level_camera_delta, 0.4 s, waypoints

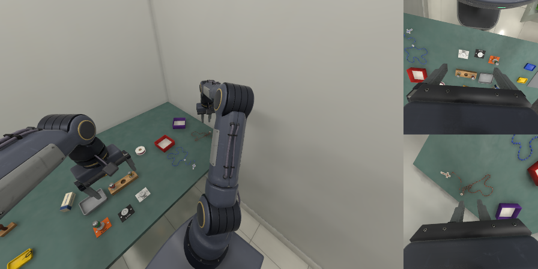R 26 517 654, -2 99 12, -99 0 -17, 30. L -280 416 210, 0 100 0, -61 0 -79, 110. Camera 658, 0 70 71, 100 0 0

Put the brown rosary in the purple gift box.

R538601547509548500500 L500500500
